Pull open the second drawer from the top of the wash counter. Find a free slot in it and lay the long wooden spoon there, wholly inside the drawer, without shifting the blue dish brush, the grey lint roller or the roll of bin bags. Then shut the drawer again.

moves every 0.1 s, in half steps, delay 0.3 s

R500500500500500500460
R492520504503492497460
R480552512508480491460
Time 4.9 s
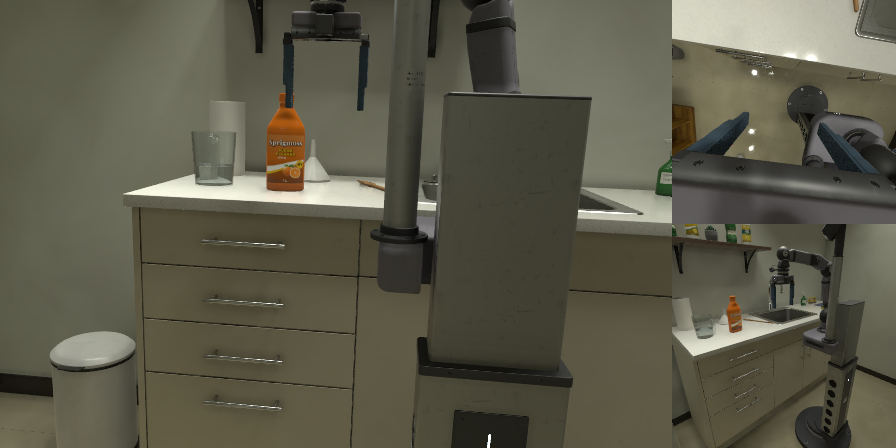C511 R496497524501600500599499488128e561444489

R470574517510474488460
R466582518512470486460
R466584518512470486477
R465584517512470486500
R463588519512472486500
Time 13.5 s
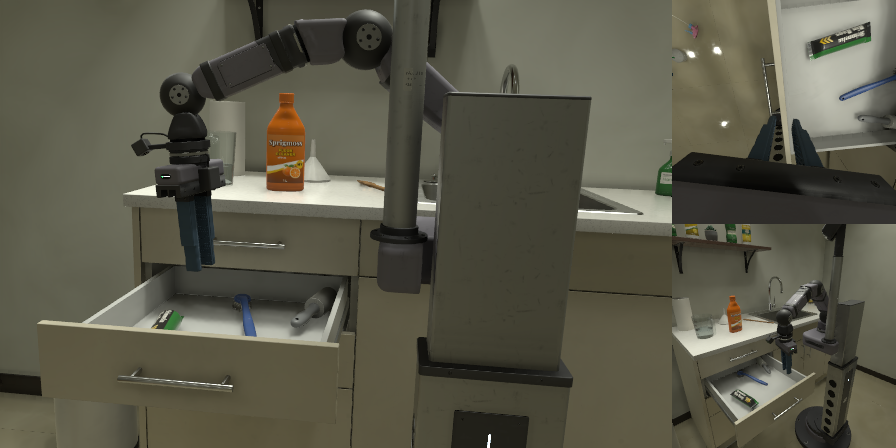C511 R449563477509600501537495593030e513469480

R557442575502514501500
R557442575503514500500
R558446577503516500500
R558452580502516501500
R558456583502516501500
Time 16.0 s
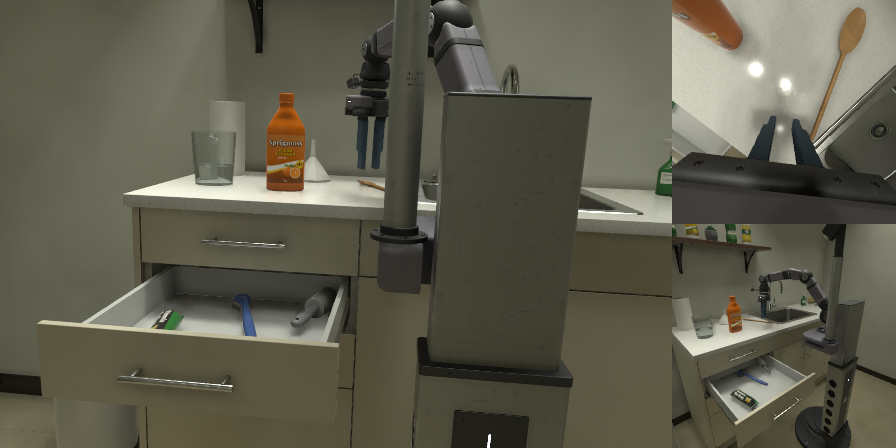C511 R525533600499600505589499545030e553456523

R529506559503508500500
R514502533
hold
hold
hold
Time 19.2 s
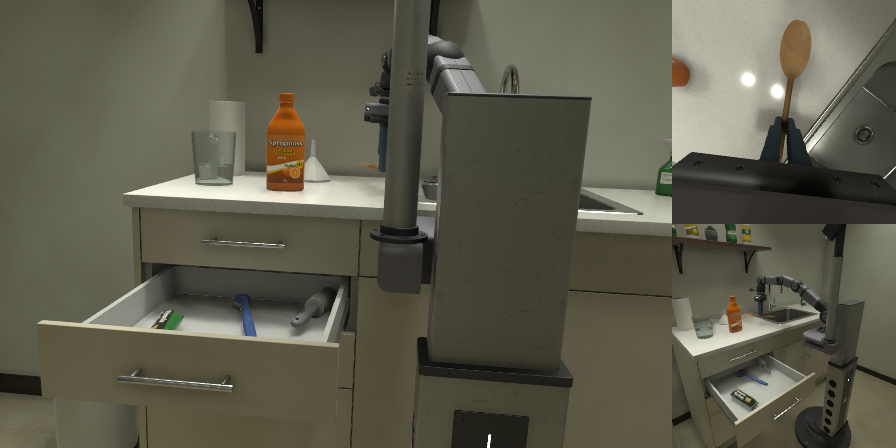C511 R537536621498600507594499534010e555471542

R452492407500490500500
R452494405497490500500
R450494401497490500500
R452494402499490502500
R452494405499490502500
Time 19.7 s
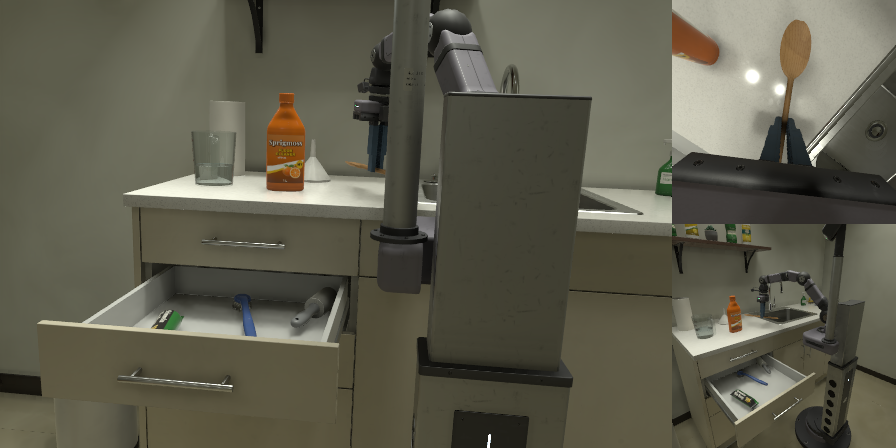C511 R528535603498600507592499540010e554458526

R451494406497490500500
R449494405497492500500
R448496404499492502500
R449500405499490502500
R451506406498490499500
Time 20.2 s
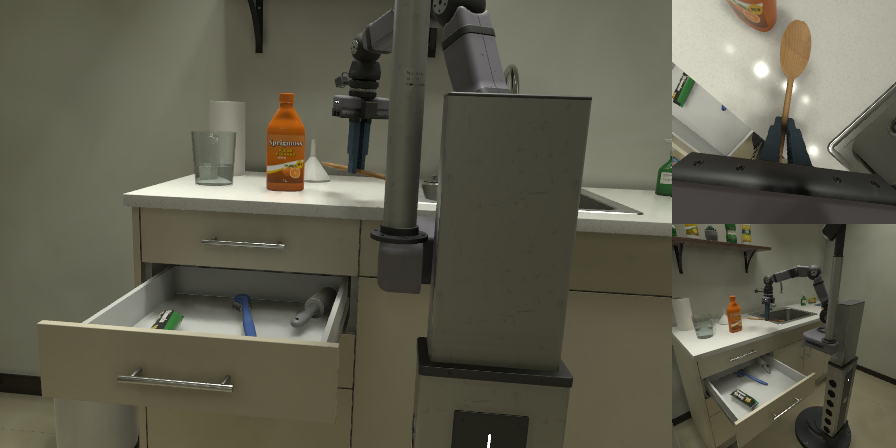C511 R514533577497600507587499549010e555448507

R450510408498492499500
R446518409499490502500
R444524411499490502500
R446534415497490500500
R447544421497490500500
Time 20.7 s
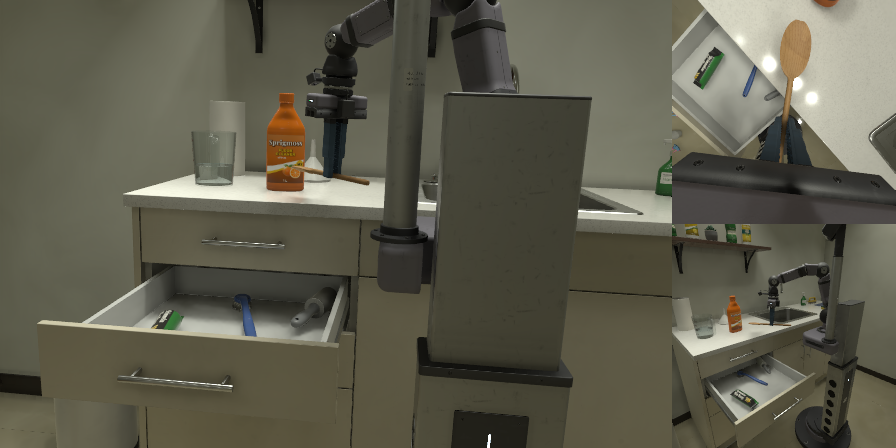C511 R500534551497600507583499556010e557445495

R446556428499488502500
R446566434499488502500
R450576445499490502500
R455584454499490502500
R456590463499490502500
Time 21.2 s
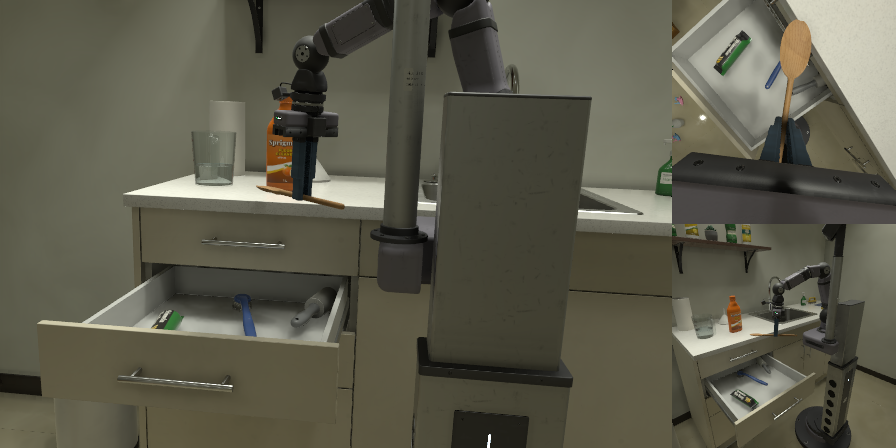C511 R485545528497600506577499564010e552446493

R457592467499492502500
R459594471500494503500
R461596472500492503500
R465596476500492500500
R470598483500494500500
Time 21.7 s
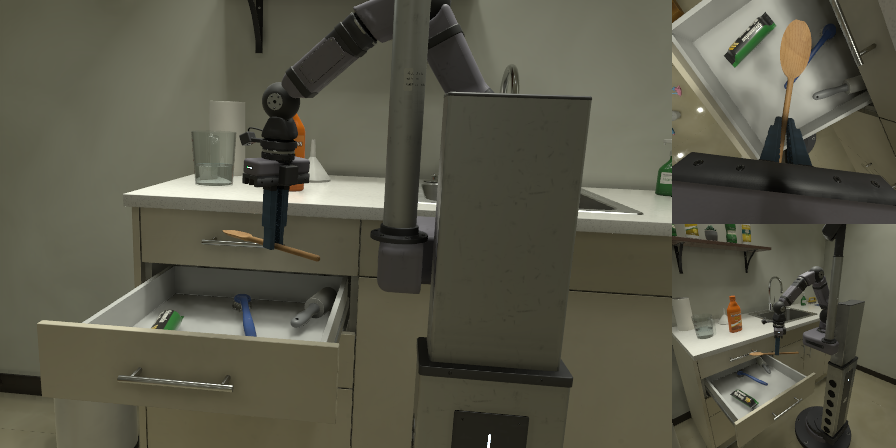C511 R472568515496600505571499571010e535452495

R477604491
R484604497
R490598502
R495590503
R497572503
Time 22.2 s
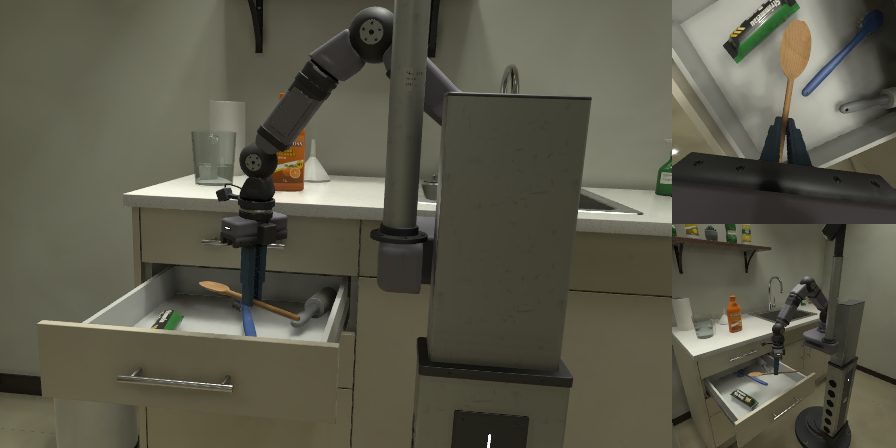C511 R463596510496600505567499575010e516467496

R499554502
R499536502
R500526500
R500514500
hold
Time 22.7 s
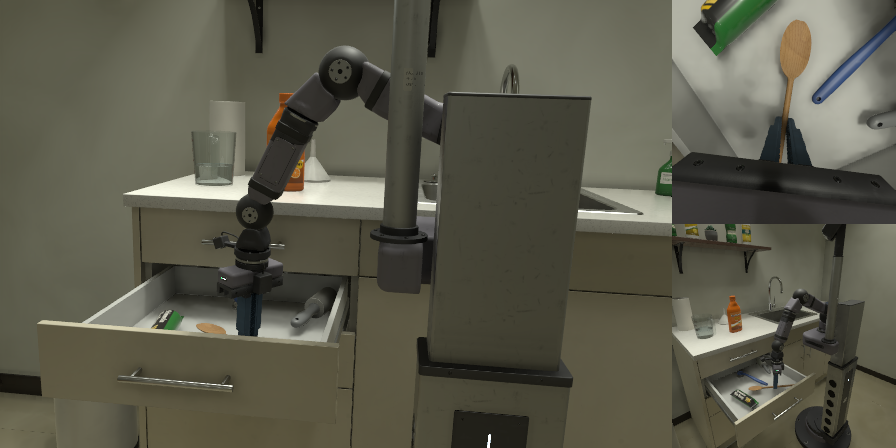C511 R462617510496600505567500575010e505482498

hold
R500500500500500500516
hold
hold
hold
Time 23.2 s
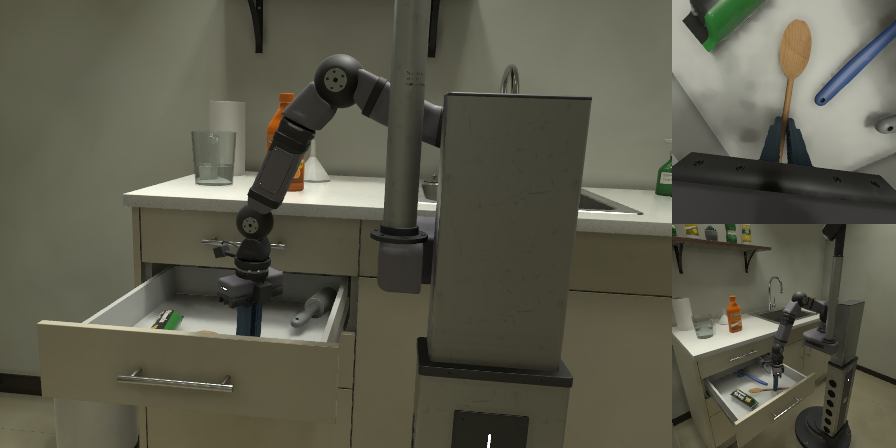C511 R462622510495600505567500575010e503484499

R500482497
R498450493500498500500
R490426478498492499500
R480418459498484496500
R471416444498480493500
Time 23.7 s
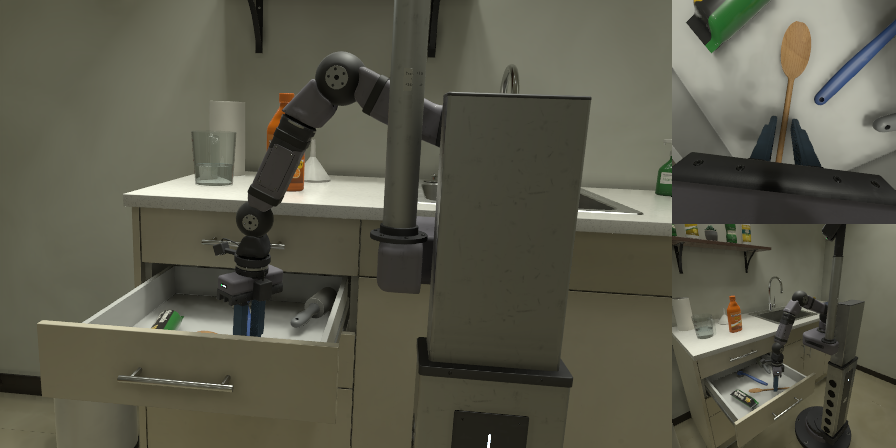C511 R462619509495600505567500575026e504483499

R468418436498480490500
R464428431498478490500
R461438422498478493500
R459452415498478493500
R457468409496478492500
